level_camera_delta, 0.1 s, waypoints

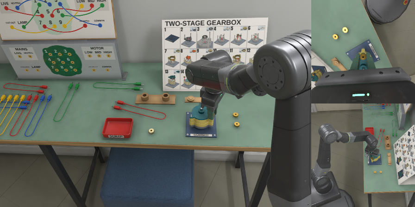R 144 771 687, 0 100 0, -52 0 -86, 19. Base. Camera 861, -6 71 70, 100 8 0

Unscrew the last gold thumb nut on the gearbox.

R499500500499414501482 B501501500
